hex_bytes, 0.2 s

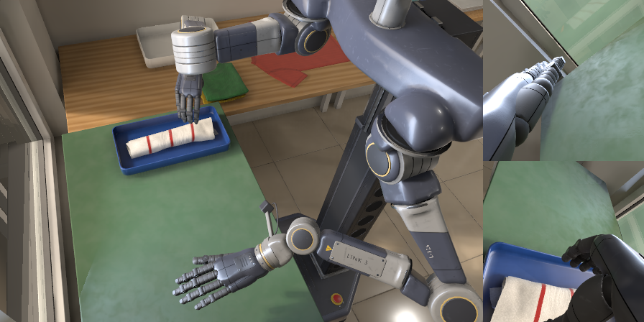R -100 826 871, 0 100 -2, -4 -2 -100, 84, tips 15 -3 124, 21 96 125, 4 96 125, -12 97 121, -27 95 107. L -11 852 330, -32 94 -11, 89 34 31, 29, tips 56 -104 75, 27 -143 97, 5 -153 102, -17 -145 97, -40 -123 85. Base. Camera 1791, 4 78 63, 100 -5 0

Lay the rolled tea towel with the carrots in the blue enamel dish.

done
